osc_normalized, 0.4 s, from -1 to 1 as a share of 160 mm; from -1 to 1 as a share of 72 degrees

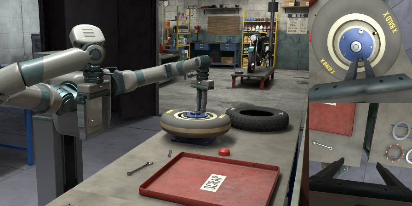R 392 -446 1011, 0 0 -100, 0 -100 0, 128. L 498 444 913, 0 0 -100, -90 44 0, 22. Base. Camera 1064 -1474 1354, -40 90 -20, 91 40 0

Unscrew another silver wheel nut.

[0.000, 0.000, 0.000, 0.000, 0.000, 0.000, -1.00, -0.001, 0.000, 0.002, -0.001, -0.001, -0.639, 0.65, 0.000, 0.000, 0.000]
